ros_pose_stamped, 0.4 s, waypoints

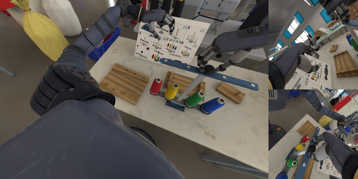R 438 19 308, 1 0 -100, -38 93 0, 24, tips 14 26 124, 24 65 126, 6 65 125, -10 40 63, -21 39 57. L 546 269 278, 36 -49 -79, -45 65 -61, 44, tips 15 -17 125, 24 -77 125, 6 -76 125, -10 -40 66, -22 -39 60. Base. Head 44 60. Camera 98 46 556, 36 35 -87, 70 -72 0
right_pose: {position: {x: 0.4383, y: 0.0194, z: 0.3077}, orientation: {x: -0.191, y: 0.982, z: 0.000, w: 0.007}}
right_gripper: {position: 0.0237}
right_thumb: {thumb_x: 0.0141, thumb_y: 0.0263, thumb_z: 0.1239}
right_index: {index_x: 0.0238, index_y: 0.0648, index_z: 0.1256}
right_middle: {middle_x: 0.0064, middle_y: 0.0652, middle_z: 0.1249}
right_ring: {ring_x: -0.0097, ring_y: 0.0397, ring_z: 0.0629}
right_little: {little_x: -0.0209, little_y: 0.0392, little_z: 0.0566}
left_pose: {position: {x: 0.5459, y: 0.2689, z: 0.2781}, orientation: {x: -0.283, y: 0.904, z: -0.304, w: 0.104}}
left_gripper: {position: 0.0443}
left_thumb: {thumb_x: 0.0147, thumb_y: -0.0170, thumb_z: 0.1246}
left_index: {index_x: 0.0237, index_y: -0.0767, index_z: 0.1252}
left_middle: {middle_x: 0.0063, middle_y: -0.0759, middle_z: 0.1252}
left_ring: {ring_x: -0.0098, ring_y: -0.0401, ring_z: 0.0661}
left_little: {little_x: -0.0216, little_y: -0.0390, little_z: 0.0597}
base: {forward: 0.0000, left: 0.0000, turn_left: 0.000}
head: {pan: 0.769, tilt: 1.048}

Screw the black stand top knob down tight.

right_pose: {position: {x: 0.4385, y: 0.0195, z: 0.3084}, orientation: {x: 0.225, y: 0.974, z: 0.007, w: 0.007}}
right_gripper: {position: 0.0087}
right_thumb: {thumb_x: 0.0171, thumb_y: 0.0408, thumb_z: 0.1212}
right_index: {index_x: 0.0222, index_y: 0.0561, index_z: 0.1236}
right_middle: {middle_x: 0.0063, middle_y: 0.0588, middle_z: 0.1229}
right_ring: {ring_x: -0.0097, ring_y: 0.0397, ring_z: 0.0590}
right_little: {little_x: -0.0206, little_y: 0.0394, little_z: 0.0536}
left_pose: {position: {x: 0.5457, y: 0.2692, z: 0.2782}, orientation: {x: -0.283, y: 0.904, z: -0.304, w: 0.104}}
left_gripper: {position: 0.0444}
left_thumb: {thumb_x: 0.0148, thumb_y: -0.0166, thumb_z: 0.1246}
left_index: {index_x: 0.0236, index_y: -0.0771, index_z: 0.1256}
left_ring: {ring_x: -0.0099, ring_y: -0.0401, ring_z: 0.0658}
left_little: {little_x: -0.0215, little_y: -0.0390, little_z: 0.0598}
head: {pan: 0.767, tilt: 1.047}
